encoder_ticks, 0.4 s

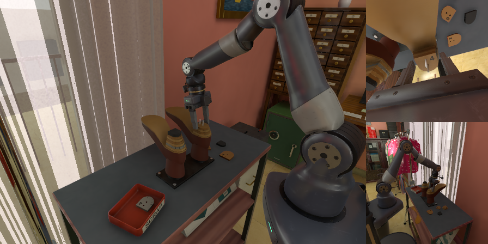R joints 38 39 81 -1 74 -4, 399 -265 184, -20 13 -97, -55 -83 0, 60. Torso joints 538. Camera 351 488 570, 14 -88 -45, -98 -17 3
2476,2494,2966,2038,2890,2007,60,538

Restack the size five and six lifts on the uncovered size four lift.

2487,2457,2931,2035,2961,1995,60,538
